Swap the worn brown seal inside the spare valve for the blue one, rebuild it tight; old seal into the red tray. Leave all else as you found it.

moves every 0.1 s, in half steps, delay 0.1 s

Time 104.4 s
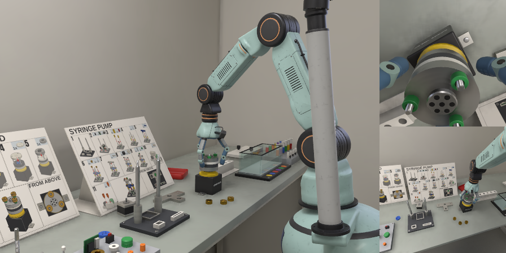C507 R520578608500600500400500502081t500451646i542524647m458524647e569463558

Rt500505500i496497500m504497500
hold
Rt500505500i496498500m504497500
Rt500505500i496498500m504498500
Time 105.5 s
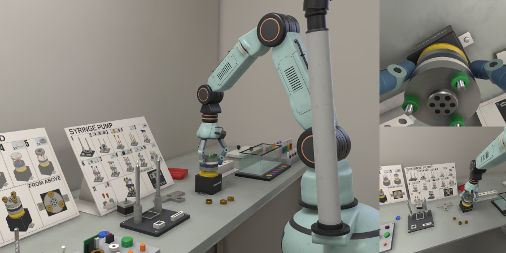C507 R520578608500600500400500502064t500459646i535520646m465520646e569463558

hold
R500488500
R500476500
R500468500
R502468500
R502464500
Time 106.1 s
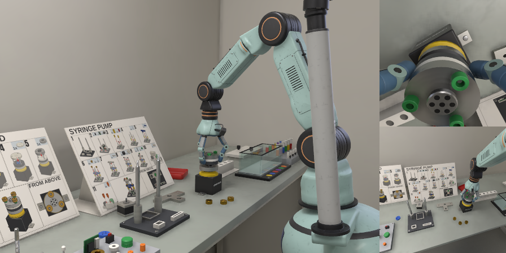C507 R520573608500600500400500502064t500459646i535520646m465520646e571461556

R500466500
R500468500
R500468500
R500468500
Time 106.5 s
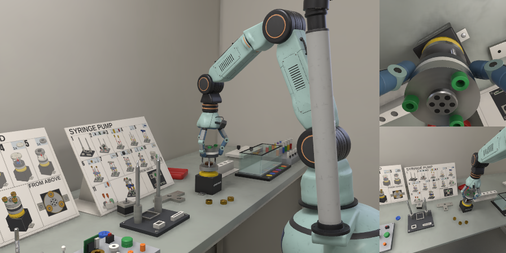C507 R520567608500600500400500502064t500459646i535520646m465520646e573460554

R501472498
R500482500
R500492500
hold
